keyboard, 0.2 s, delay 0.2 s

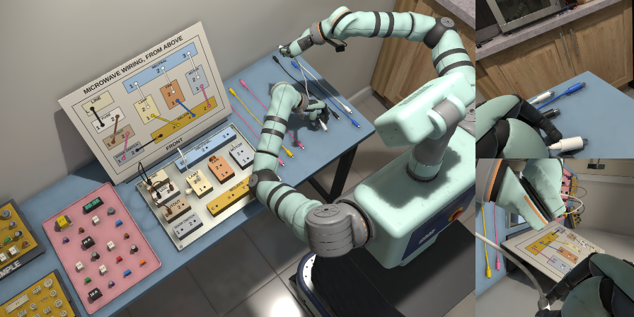R 76 1055 943, -52 64 56, -73 0 -68, 3, tips 13 27 105, 13 48 105, 6 37 54. L 200 1272 808, 26 91 -33, -79 0 -61, 11, tips 13 -23 104, 12 -57 106, 5 -36 63. Base. Camera 1289, -6 88 47, 100 6 0

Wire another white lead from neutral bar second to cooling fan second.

R> a2 f5 w3 x3
